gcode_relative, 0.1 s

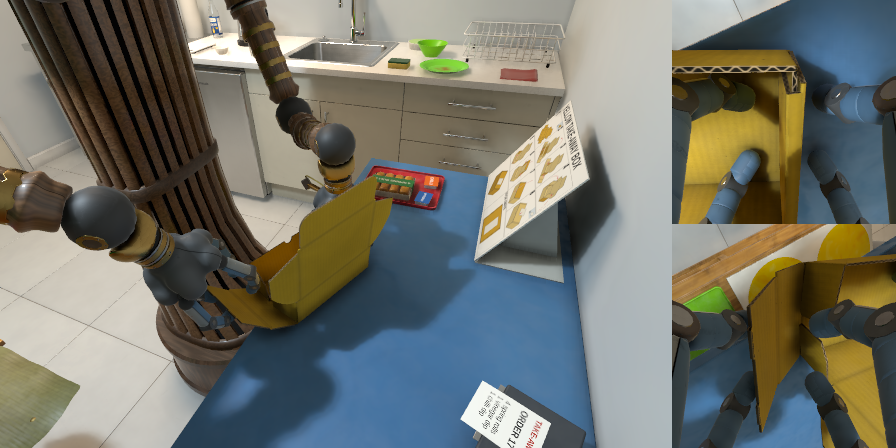R 418 -380 885, 17 43 -89, 89 33 33, 65, tips 0 -43 179, 42 0 179, 0 42 179, -42 -1 179. L 535 -101 802, 2 5 -100, -41 91 3, 72, tips 0 45 179, 46 0 179, 0 -46 179, -46 0 179. Base. Camera 802 -721 1408, -33 71 -62, 92 39 -3

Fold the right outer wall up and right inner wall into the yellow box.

T1 G91 G1 X6.8 Y13.8 Z8.6 A-1.4 B0.3 C0.0 S64.4
T1 M100 (thumb) 0.0 0.2 -1.0
T2 G91 G1 X0.0 Y0.0 Z0.0 A0.0 B0.0 C0.0 S81.3
